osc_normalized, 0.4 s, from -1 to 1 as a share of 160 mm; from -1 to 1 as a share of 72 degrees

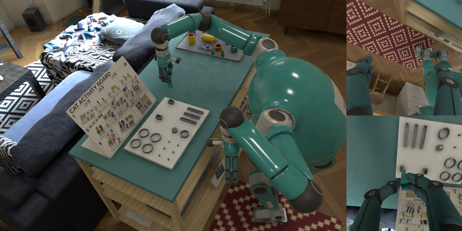R 544 -92 1005, -1 0 -100, 23 97 0, 6, tips 0 -12 145, 12 11 146, -12 11 146. L 241 378 1007, 0 0 -100, 0 -100 0, 126, tips 0 75 145, 12 -74 147, -12 -74 147. Base. Camera 230 996 1923, 20 -66 -72, -98 -14 -14

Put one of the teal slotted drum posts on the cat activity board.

[0.300, 0.427, -0.237, 0.001, 0.001, -0.103, 1.00, 0.000, 0.000, 0.000, 0.000, 0.000, 0.000, 0.000, 0.000, 0.000, 0.000, 0.000, 0.000, 0.000, 0.000, 0.000, -1.00, 0.000, 0.000, 0.000, 0.000, 0.000, 0.000, 0.000, 0.000, 0.000, 0.000, 0.000, 0.000]
